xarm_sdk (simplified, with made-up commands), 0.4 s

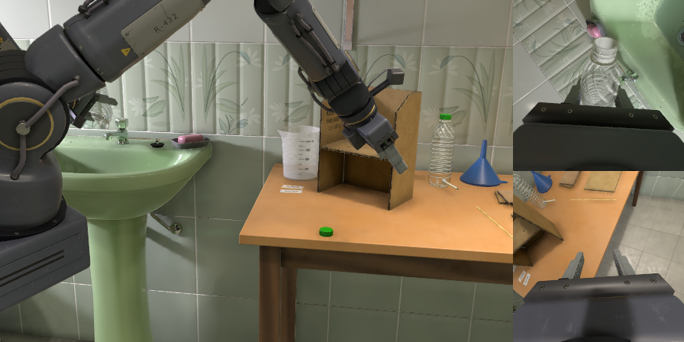R 623 -523 922, 58 -33 -75, -66 -72 -19, 56. L 735 310 925, 95 -7 -30, -18 64 -75, 51. Camera -398 -797 1191, 84 47 -28, 49 -87 1
right.set_servo_cartesian([623.3, -522.6, 922.3, -165.8, -39.7, -51.7])
right.set_gripper_position(430)
left.set_servo_cartesian([734.9, 310.1, 924.6, -111.6, 36.3, -107.5])
left.set_gripper_position(397)

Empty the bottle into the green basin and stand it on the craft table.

right.set_servo_cartesian([623.2, -522.7, 922.6, -165.8, -39.8, -51.7])
left.set_servo_cartesian([712.4, 226.8, 939.8, -109.1, 18.9, -107.5])
left.set_gripper_position(378)
